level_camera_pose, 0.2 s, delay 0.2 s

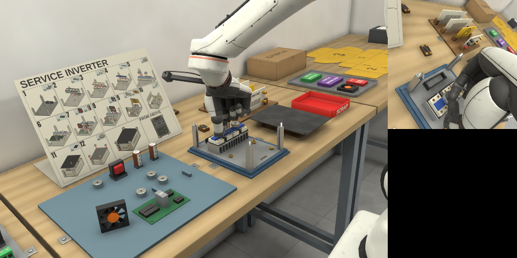R 46 451 941, 1 100 4, 33 -4 94, 0, tips 21 52 154, 28 68 152, 9 62 101, -14 57 90, -30 56 81. Base. Camera 512, -3 42 91, 100 7 0
R511613485501600504533496594000t500500500i500500500m500500500r500500500l500500500 B500500500

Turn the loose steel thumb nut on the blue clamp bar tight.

R511613486501600504533496594000t507528486i504483489m500500493r500501494l501502495
